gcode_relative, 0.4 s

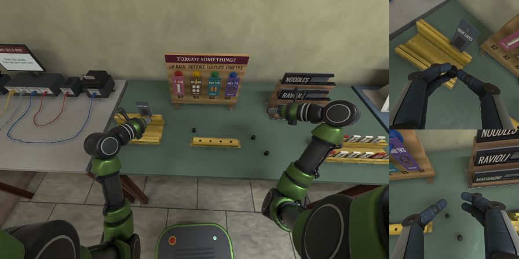R 551 -369 203, 70 -7 -71, -9 -100 0, 26, tips 0 -22 145, 12 21 146, -12 21 146. L 541 200 159, 70 7 -71, 36 -89 27, 8, tips 0 11 144, 12 -13 146, -12 -13 146. Base. Head -3 54. Camera 106 -4 703, 59 -3 -81, -5 -100 0

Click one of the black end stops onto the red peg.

T1 G91 G1 X0.0 Y0.0 Z0.0 A0.0 B0.0 C0.0 S26.6
T2 G91 G1 X36.0 Y-55.5 Z20.1 A3.3 B-14.0 C-4.4 S0.0
